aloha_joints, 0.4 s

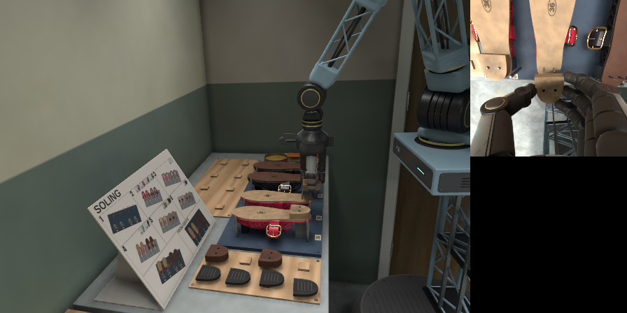R joints -45 20 -38 137 25 30 85, 479 80 135, -1 0 -100, -14 -99 0, 45, tips 0 -33 175, 30 34 178, 0 35 178, -30 23 176. Torso joints 488. Camera 593 1146 604, 12 -94 -33, -99 -10 -6
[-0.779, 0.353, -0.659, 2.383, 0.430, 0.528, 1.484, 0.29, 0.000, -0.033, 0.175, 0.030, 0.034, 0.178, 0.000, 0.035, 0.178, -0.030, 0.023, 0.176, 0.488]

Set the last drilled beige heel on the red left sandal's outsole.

[-0.799, 0.402, -0.680, 2.336, 0.425, 0.541, 1.549, 0.20, 0.000, -0.012, 0.170, 0.030, 0.018, 0.174, 0.000, 0.017, 0.174, -0.030, 0.021, 0.175, 0.488]
